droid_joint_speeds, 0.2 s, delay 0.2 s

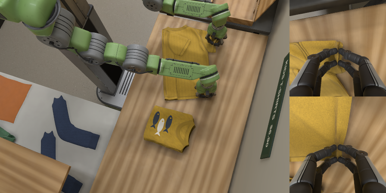R joints -10 31 27 22 29 -95 18, 620 -105 814, 1 0 -100, 94 34 1, 0, tips 18 -9 144, 18 7 144, -18 6 144, -18 -8 144. L joints -1 30 -1 65 142 114 -48, 592 193 816, 2 1 -100, 98 -19 1, 0, tips 18 8 144, 18 -7 144, -18 -8 144, -18 8 144. Torso joints 770. Base. Camera 657 -511 2052, -25 23 -94, 93 33 -17

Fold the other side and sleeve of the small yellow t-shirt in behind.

[0.01, -0.29, 0.26, 0.18, 0.05, -0.06, 0.01, 1.00, 0.000, 0.000, 0.000, 0.000, 0.000, 0.000, 0.000, 0.000, 0.000, 0.000, 0.000, 0.000, -0.09, -0.28, 0.19, 0.42, -0.30, 0.27, 0.04, 1.00, 0.000, 0.000, 0.000, 0.000, 0.000, 0.000, 0.000, 0.000, 0.000, 0.000, 0.000, 0.000, 0.001, 0.000, 0.000, 0.00]
